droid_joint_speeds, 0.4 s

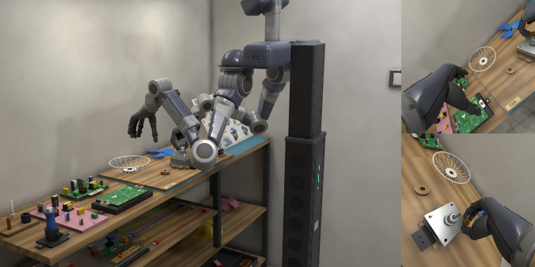R joints 18 32 -65 99 13 -79 28, 468 17 911, 0 -1 -100, 91 42 -1, 16, tips 16 31 124, 24 63 125, 6 63 124, -10 42 56, -22 42 50. L joints 82 45 -56 118 56 -96 -4, 409 334 1041, 0 0 -100, -98 21 0, 96, tips 15 9 124, 21 -102 125, 4 -102 125, -12 -103 122, -27 -100 105. Torso joints 636. Base. Camera -680 1646 1476, 52 -82 -24, -84 -53 -2

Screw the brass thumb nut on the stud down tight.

[0.23, 0.51, -0.05, -0.54, 1.89, 0.24, -2.43, 0.83, 0.000, 0.000, 0.000, 0.000, 0.000, 0.000, 0.000, 0.000, 0.000, 0.000, 0.000, 0.000, 0.000, 0.000, 0.000, 0.00, 0.00, 0.00, 0.00, 0.00, 0.00, 0.00, 0.01, 0.000, 0.000, 0.000, 0.000, 0.000, 0.000, 0.000, 0.000, 0.000, 0.000, 0.000, 0.000, 0.000, 0.000, 0.000, 0.000, 0.000, 0.000, 0.000]
